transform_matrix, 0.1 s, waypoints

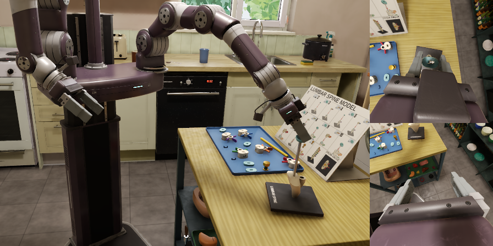R 299 -164 303, 58 53 -62, 74 -65 13, 94. L 662 371 247, 43 45 -78, 72 -69 -1, 43. Base. Camera 1156 -496 627, -73 58 -36, 61 79 4
right matrix: 0.338 0.744 0.576 0.299 0.538 -0.655 0.531 -0.164 0.773 0.131 -0.621 0.303; gripper: 0.094
left matrix: 0.549 0.719 0.426 0.662 0.559 -0.695 0.452 0.371 0.621 -0.010 -0.784 0.247; gripper: 0.043
base: 0.000 0.000 0.000

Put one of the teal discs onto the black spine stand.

right matrix: 0.337 0.744 0.577 0.299 0.538 -0.655 0.531 -0.164 0.773 0.131 -0.621 0.303
left matrix: 0.550 0.718 0.428 0.662 0.558 -0.696 0.451 0.371 0.622 -0.009 -0.783 0.195; gripper: 0.033
